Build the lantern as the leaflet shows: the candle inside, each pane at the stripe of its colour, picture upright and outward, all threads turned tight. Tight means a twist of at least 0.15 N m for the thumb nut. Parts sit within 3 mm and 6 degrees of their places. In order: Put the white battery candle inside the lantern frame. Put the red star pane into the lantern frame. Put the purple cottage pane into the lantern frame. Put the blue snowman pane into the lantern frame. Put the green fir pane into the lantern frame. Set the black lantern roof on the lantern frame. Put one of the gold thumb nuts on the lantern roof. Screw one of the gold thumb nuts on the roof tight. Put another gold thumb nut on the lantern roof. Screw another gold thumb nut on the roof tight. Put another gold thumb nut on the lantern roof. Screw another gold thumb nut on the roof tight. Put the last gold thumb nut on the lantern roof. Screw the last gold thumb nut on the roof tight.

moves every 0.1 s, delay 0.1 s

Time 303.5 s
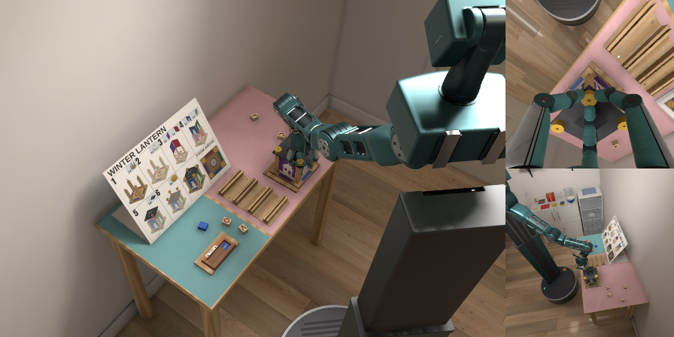C550 R545828532499600502414498552019t500482651i515508651m485509651e561750484

R501499500499559501500
R501499500499559501500
R500500500499558501500t500517491i478487486m522487486
R500500500499558501500
R501500499500559501500
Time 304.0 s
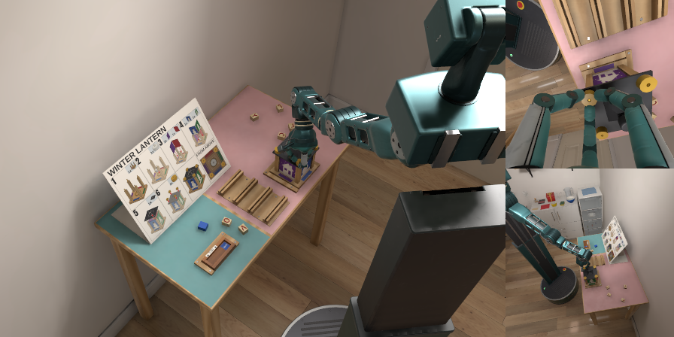C550 R545828533500600501500499600019t500482651i515508651m485509651e566744493

R501500499500559501500
R500500499500558501500
R500500499500558502500
R500500499500558502500
R500500499500559501500
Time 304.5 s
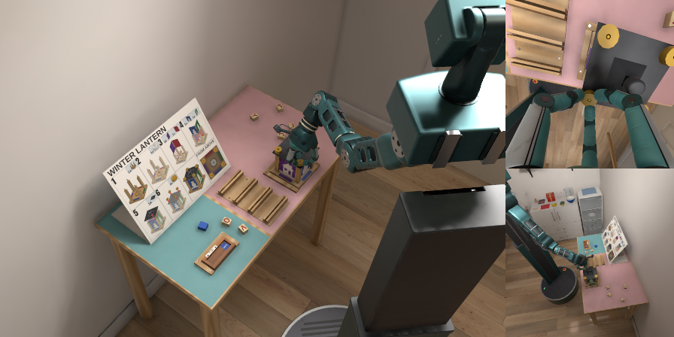C550 R545828533499600501586500551019t500482651i515509651m485509651e577759480

R500500499500559501500
R500500499500559501500
R499500499500558501500
R499500499500556500500
R499500499501553500500t500516492i479488486m521487486
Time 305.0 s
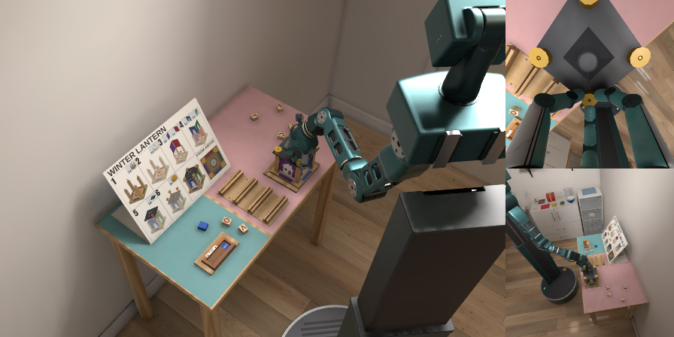C550 R545828532499600500592501461019t500482651i515509651m485509651e581769462

R499500500501536500500
R499499500501517500500
hold
hold
R500499501501497499500t500514493i481489489m518489489
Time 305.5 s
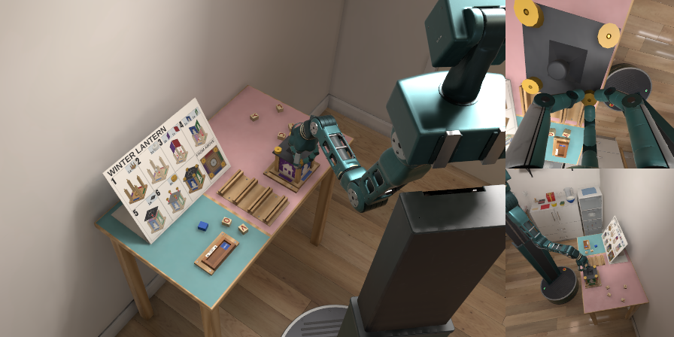C550 R545828532498600501560502420019t500482651i515509651m485509651e581771456

R500499500501494499500t500506497i492495496m508495496
R499498500500485499500t500499500i501500500m499500500
R500497500500474499500t500499500
R500497500500459499500t500498500i501501500m499501500
R500498500501447499500t500498500i501500499m498501500
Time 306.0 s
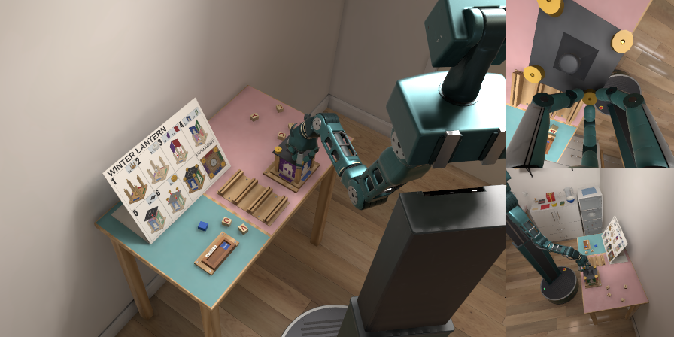C550 R545828532499600501579501439022t500480651i517510652m484509651e581770458

R500499501501440499500t500498500
R500499501500439500500t500499500
R500499501500439500500t500499500i502501500m498501500
R500500501500439499500t500498500i503502501m498501500
R500500500500440499500t500498501m497502501
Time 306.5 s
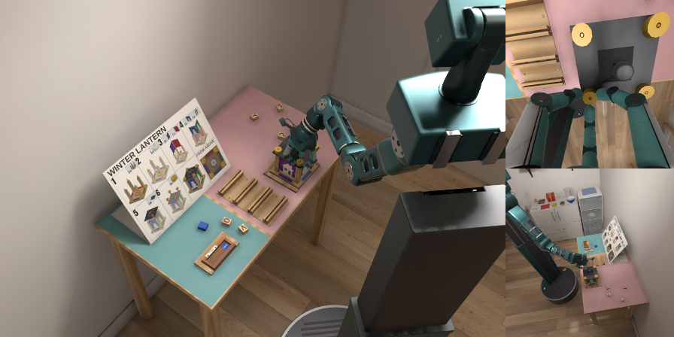C550 R545827532499600502593500538027t500478652i518511651m481511651e579764473

R500500500500440499500t500498501i502501501
R500500500500439499500
R500500500500439498500i501501501
R500501500500440498500
R500502499500439499500
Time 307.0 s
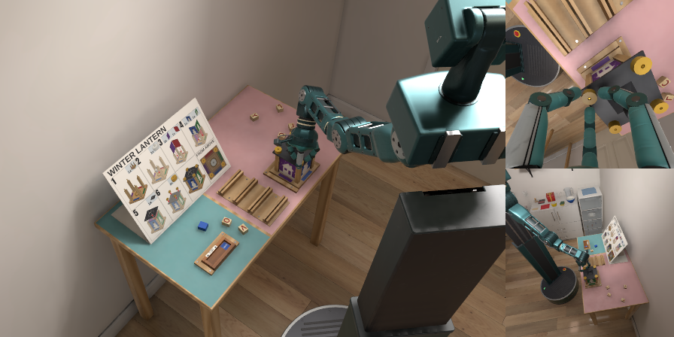C550 R545827533499600502511498599032t500476652i521512652m479512652e570749489

R499502499500439499500
R499501499501443499500
R500500500501463499500
R501501499501485499500
R500500501
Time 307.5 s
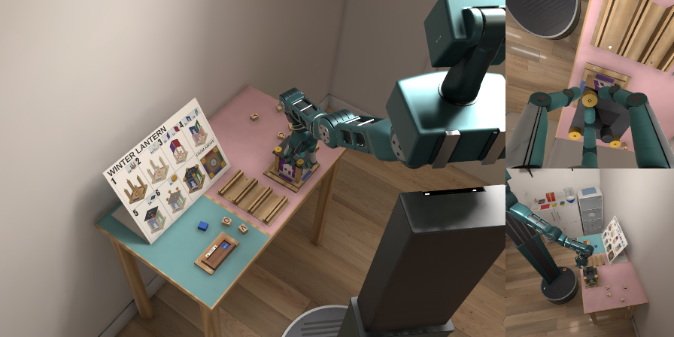C550 R545828532499600501432498573032t500476652i521512653m479512652e561744490

hold
hold
hold
hold
R500500500500501500500t500505500i495497500m504498500
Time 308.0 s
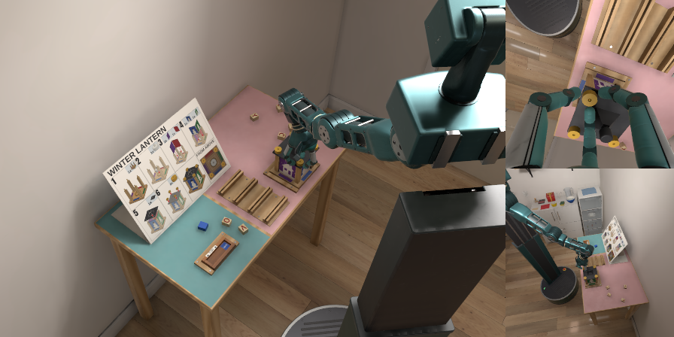C550 R545828532499600501432498573032t500476652i521512653m479512652e561744490

R500500500500502499500
R500500500500504499500t500505500m504498500
R500500500500505500500t500504499i495497498m505497498
R500500500500510500500t500510496i488493494m512493494
R500500500500516500500t500511494i486492492m514492492
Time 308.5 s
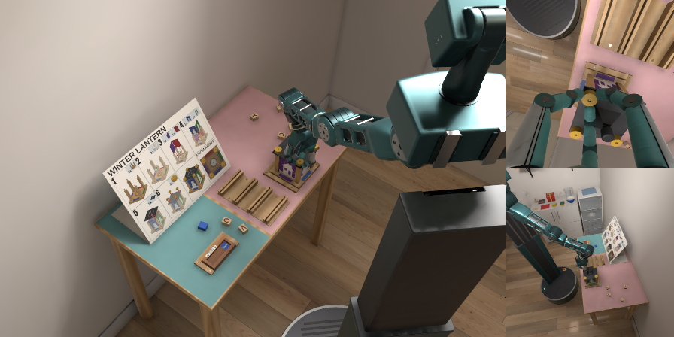C550 R545828532500600501436499577022t500480652i517510652m483510652e561743491

R500500500500525501500t500510496i488493494m512493494
R500500500500535501500t500508496i490494495m511494495
R500499500499545501500t500507497i491495496m510494496
R500500500499552501500i491495495
R500500500500555501500t500509496i489494494m512493494
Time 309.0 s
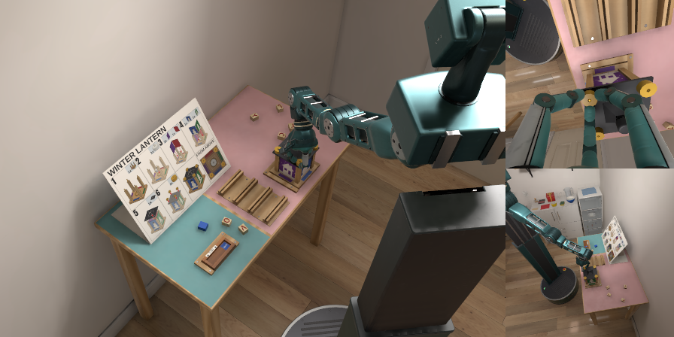C550 R545828532500600502480499598020t500482652i515509652m483510652e565742494

R500500500500556501500t500510496i488493494
R500500500500557501500t500511495i487493493m513492493
R501500500500557501500t500510495
R501500499500556501500t500510496i488493494m512493494
R500500499500556501500t500509496i489493494
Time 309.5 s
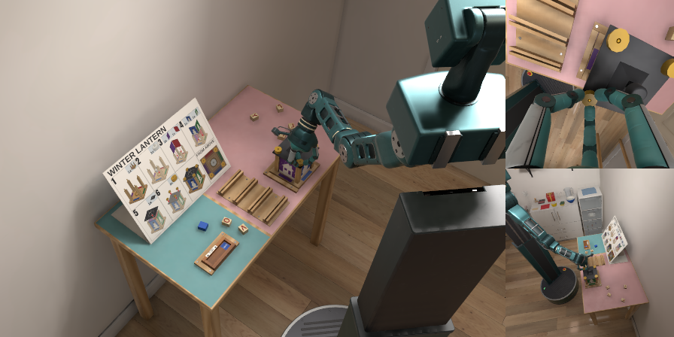C550 R545828533500600501571499570020t500482652i515509652m484509652e575757482

R500500499500556501500
R500500499500556501500m511493494
R500500499500557501500t500508496i489494494
R500500499501557501500i490494495m511494495
R500500499501555500500m510494495
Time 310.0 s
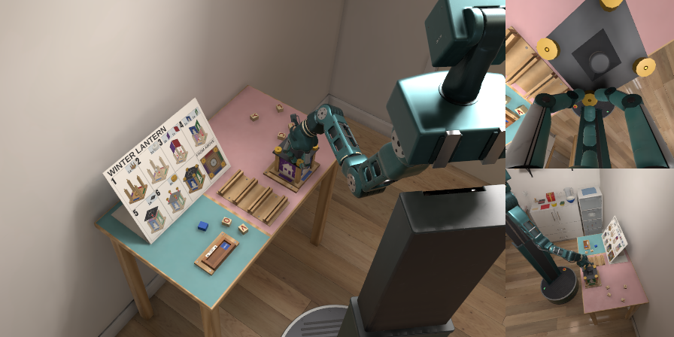C550 R545828533500600500598500478020t500482652i516509652m484509652e581767465

R500500499501552500500t500509496i489493494m511493494
R499500499501535500500
Rt500510496i488493494m512493494
hold
R500500500500500499500
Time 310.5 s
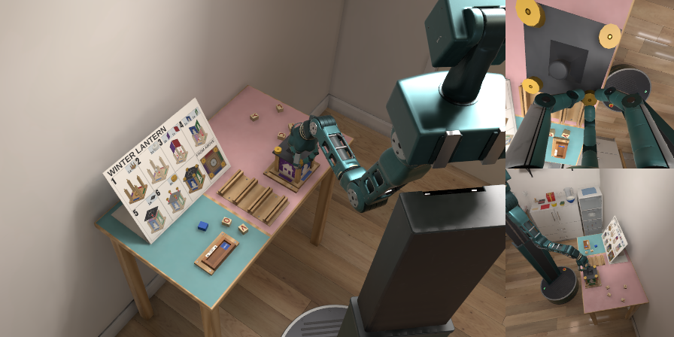C550 R545828532499600501560502420020t500482652i516509652m484509652e581771456

hold
Rt500508496i489493495m510494495
Rt500507497i492495496m508495496
R500500500500498499500t500503499i497498499m503498499
R500499500500495499500t500499500i500500499m499500500
R500499500500486499500t500499500i501500500
R500498499500476499500t500498500i501501500m499501500
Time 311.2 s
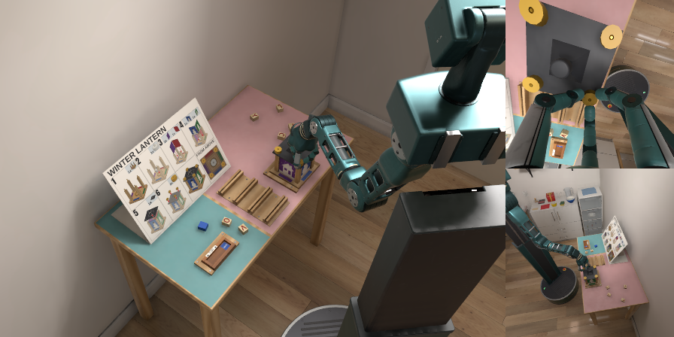C550 R545828533499600501564502423023t500480652i517510652m483510652e581771456

R500498500500463499500t500498500i501501500m498501500
R500499500499452499500t500497500i502501500m497502500
R500500501499447499500m498501500
R500501501499445500500
R500501501499445500500i501501500
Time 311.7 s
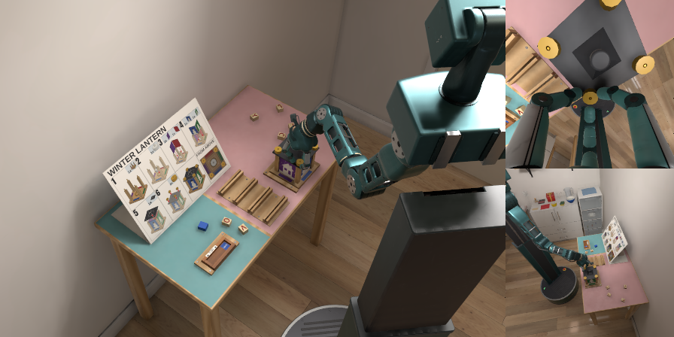C550 R545828532500600501599500487029t500477652i519511652m481511652e581768465

R500501501500446500500t500499500m499501500
R500501501500446500500
R500502500499448500500
R500501500499465500500
R500500500499485500500
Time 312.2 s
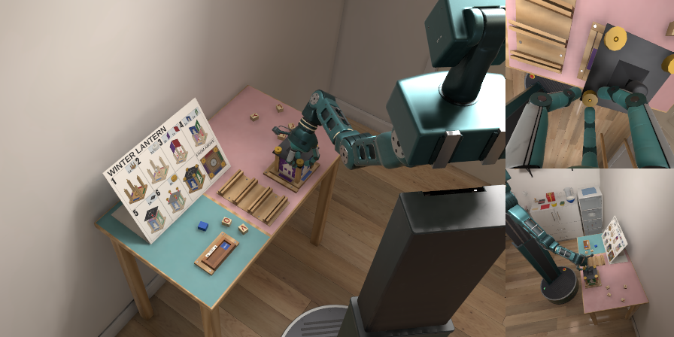C550 R545828532500600501575500567031t500476652i520512653m480512652e576757482

Ri501500500
hold
Rt500502500i498499500m501499500
R499500500500501500500t500505500i496497500m503498501
R499500500500502499500
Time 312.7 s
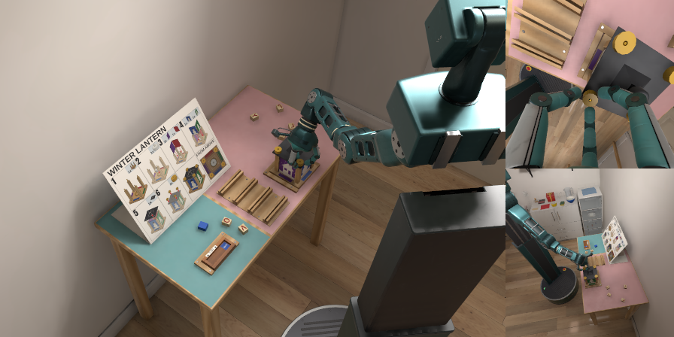C550 R545828532500600500565500576030t500477652i520512653m480512652e575755485

R500500500500503499500t500505500i495497500m504498500
R500500500500505500500t500505500i495497500m505497500
R500500500500510500500t500505500i499500500m501499500
R501500500500515500500t500506497i492495496m509495496
R501501500500524500500t500512494i483490490m517490490
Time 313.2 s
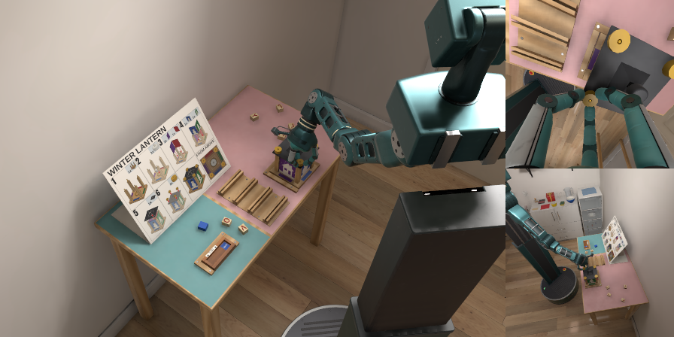C550 R545828532501600500573500568022t500483653i517510654m482510654e575756483

R501501500501533500500t500517490i476486484m524486484
R500500500501537500500m523487485
R500500500501537500500
R500499500500537500500m522487486
R500499500500536500500
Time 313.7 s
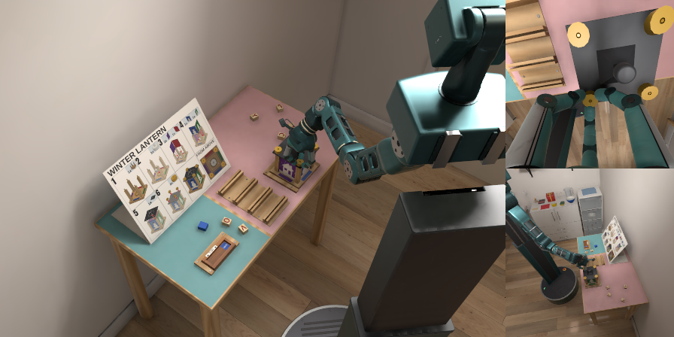C550 R545829533501600500598499517019t500483652i516509652m484509652e579763473

R500500499500537500500
R501500499501539500500
R501499499501537500500
R501499499501533500500
R500500499500528500500
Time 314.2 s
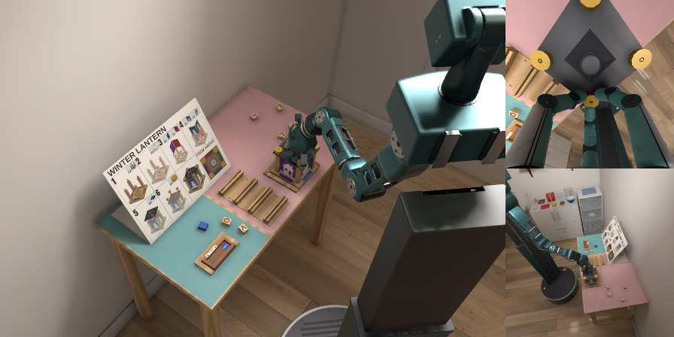C550 R545829533500600500589500455019t500485651i516509652m483510652e581768463

R500500499500524500500m524487485
R499500499500521500500
R499500499500518500500
R499500499500514500500
R500500499500510500500t500513493i476487485m523488486
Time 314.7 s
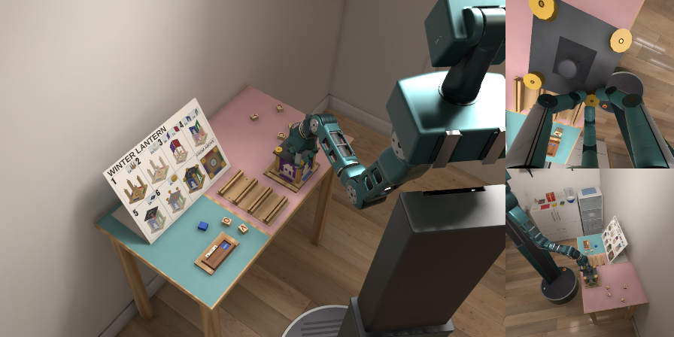C550 R545829533500600500567500426019t500486651i517510652m484509652e580770458

Ri475487485m523488486
Ri475487485m524488486
R500500498i475488485m524489486
Ri475488485m524489486
Rt500510495i480490489m520491490
Rt500504499i492496497m508496497
Rt500499500i501500500m499500500
Rt500499500
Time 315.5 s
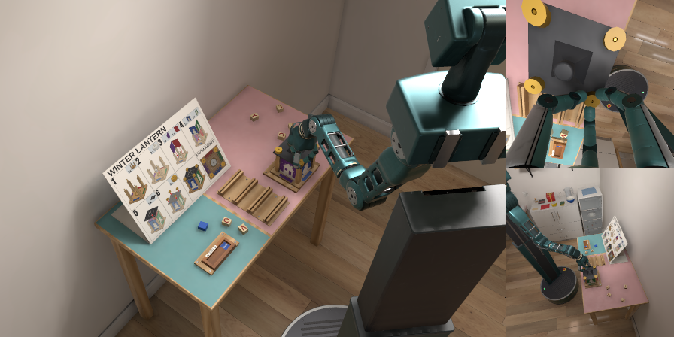C550 R545828533500600500563500422020t500485651i517510653m482510653e580770457

Rt500498499i502501499m499501499
Rt500498499i501501499m499501499
Rt500494500i504502500m496502500
Rt500486501i509505500m491505501
Rt500482502i514508500m487508501
Rt500480501i515509500m484509500
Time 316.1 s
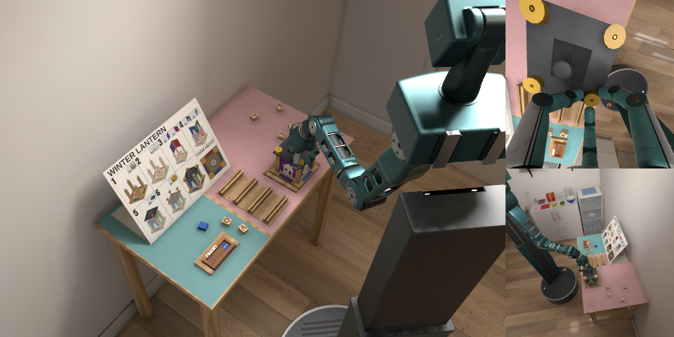C550 R545829533500600500562500422028t500480651i521512653m480512652e580770457

Rt500486501
Rt500492500
hold
hold
Rt500499500
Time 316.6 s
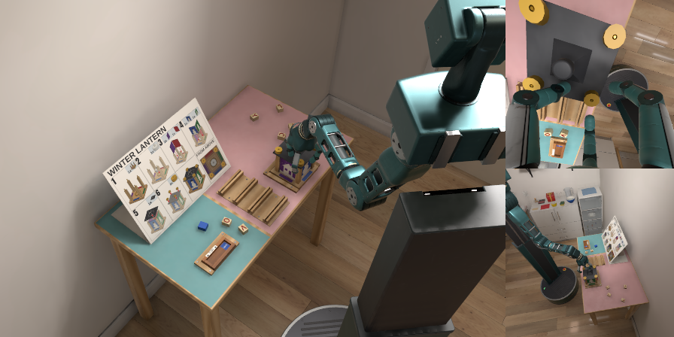C550 R545829532500600500562500422069t500457652i537521653m463522652e580770457

hold
R500499500
R500493500
R501484499
R502474496503498501500
R504467490506495502500
R508463481510490503500
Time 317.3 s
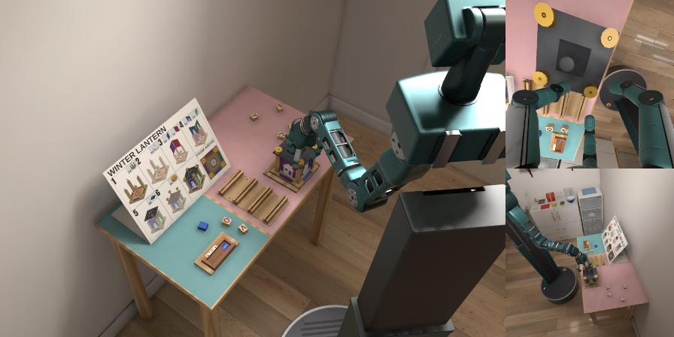C550 R545821532499600503564503423070t500457652i537521653m463522652e581771456

R512462475514487505500
R513466473515486505500
R511471477513488504500
R507479484510491502500
R504486490507494501500
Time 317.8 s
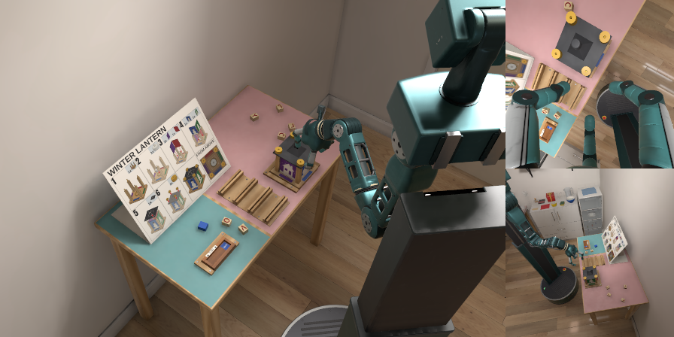C550 R550803521489596524577524441070t500457652i537521653m463522652e588775439

R502494495
R501498498501499500500
hold
hold
hold
hold
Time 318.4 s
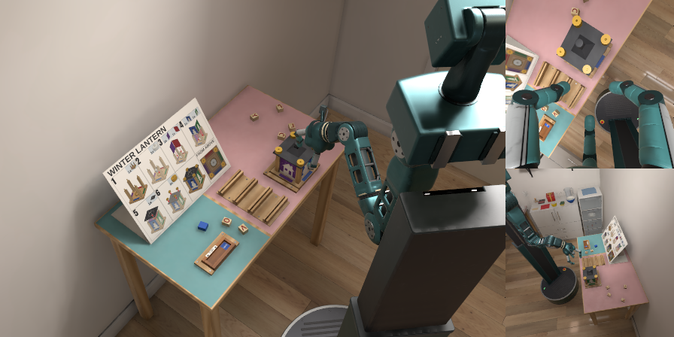C550 R551801519488595529579527445070t500457652i537521653m463522652e590775434

hold
hold
hold
hold
hold
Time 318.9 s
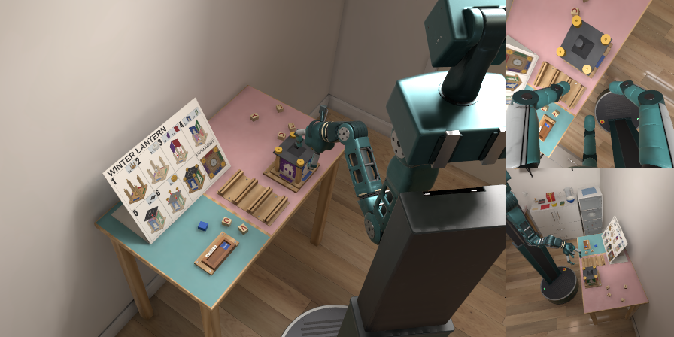C550 R551801519488595528579527445070t500457652i537521653m463522652e590775434

hold
hold
hold
hold
hold
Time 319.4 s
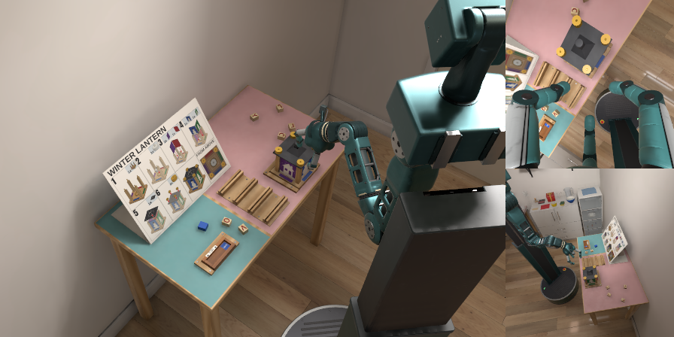C550 R551801519488595528579527445070t500457652i537521653m463522652e590775434

done
